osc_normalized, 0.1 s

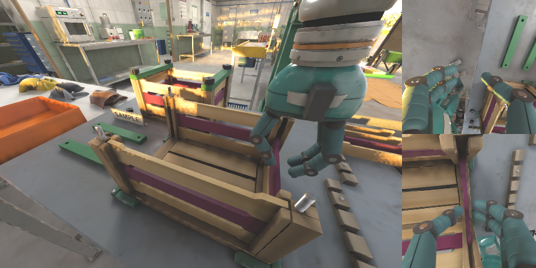R 328 -156 121, -5 -8 -100, -48 -87 9, 18, tips 0 -18 146, 12 17 147, -12 17 147. L 299 329 252, 0 0 -100, 93 -36 0, 39, tips 0 29 145, 12 -27 146, -12 -28 147. Base. Head -5 38. Camera 194 -8 293, 78 -7 -62, -9 -100 0

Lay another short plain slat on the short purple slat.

[-0.003, -0.131, 0.035, 0.000, -0.002, -0.146, 0.69, 0.000, 0.000, 0.000, 0.000, 0.000, 0.000, 0.000, 0.000, 0.000, 0.000, 0.000, 0.000, 0.000, 0.000, 0.000, 0.37, 0.000, 0.000, 0.000, 0.000, 0.000, 0.000, 0.000, 0.000, 0.000, 0.000, 0.000, 0.000, 0.000, 0.000]
